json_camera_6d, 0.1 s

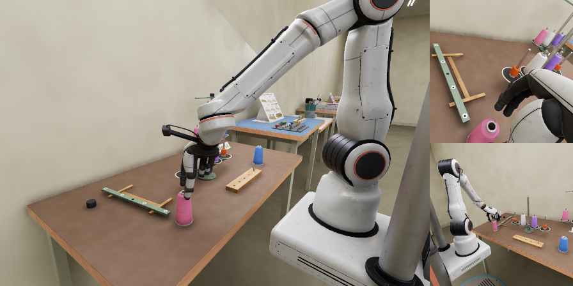R -91 144 710, -20 95 23, -16 -27 95, 62, tips 21 25 177, 34 108 178, 9 108 178, -14 57 93, -30 56 85. Base. Camera 458, 3 -96 -27
{"arm": {"position": [-0.091, 0.144, 0.710], "rotation": [-0.966, -0.150, -0.209, -0.163, -0.268, 0.949], "gripper": 0.062, "thumb": [0.021, 0.025, 0.177], "index": [0.034, 0.108, 0.178], "middle": [0.009, 0.108, 0.178], "ring": [-0.014, 0.057, 0.093], "little": [-0.030, 0.056, 0.085]}, "base": [0.000, 0.000, 0.000]}

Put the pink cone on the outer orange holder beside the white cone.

{"arm": {"position": [-0.100, 0.166, 0.716], "rotation": [-0.966, -0.151, -0.208, -0.163, -0.269, 0.949], "gripper": 0.062, "thumb": [0.021, 0.024, 0.177], "index": [0.034, 0.108, 0.178], "middle": [0.009, 0.109, 0.178], "ring": [-0.014, 0.057, 0.094], "little": [-0.030, 0.056, 0.085]}, "base": [0.000, 0.000, 0.000]}
